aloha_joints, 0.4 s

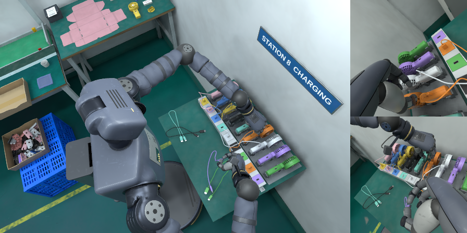R joints 53 57 -63 125 91 -57 49, 365 -66 282, -56 50 -66, 81 49 -32, 2, tips 18 34 107, 20 56 108, 7 45 63, -10 43 56, -22 42 51. L joints 78 33 -103 88 75 -31 -10, 587 62 157, 20 5 -98, -38 92 -3, 8, tips 15 -31 124, 16 -63 126, 6 -43 74, -10 -40 66, -21 -39 60. Torso joints 814. Base. Camera 234 -307 1224, -1 47 -88, 96 -25 -14
[1.367, 0.582, -1.790, 1.541, 1.306, -0.542, -0.178, 0.08, 0.015, -0.031, 0.124, 0.016, -0.063, 0.126, 0.006, -0.043, 0.074, -0.010, -0.040, 0.066, -0.021, -0.039, 0.060, 0.917, 0.988, -1.094, 2.183, 1.585, -0.994, 0.862, 0.02, 0.018, 0.034, 0.107, 0.020, 0.056, 0.108, 0.007, 0.045, 0.063, -0.010, 0.043, 0.056, -0.022, 0.042, 0.051, 0.814, 0.000, 0.000, 0.000]

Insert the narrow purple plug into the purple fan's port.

[1.367, 0.583, -1.790, 1.541, 1.306, -0.542, -0.178, 0.07, 0.015, -0.031, 0.124, 0.015, -0.064, 0.125, 0.006, -0.042, 0.073, -0.010, -0.040, 0.066, -0.021, -0.039, 0.060, 0.821, 0.855, -1.181, 2.197, 1.113, -0.888, 1.118, 0.00, 0.019, 0.049, 0.098, 0.022, 0.043, 0.099, 0.007, 0.045, 0.062, -0.010, 0.042, 0.056, -0.021, 0.041, 0.051, 0.814, 0.000, 0.000, 0.000]
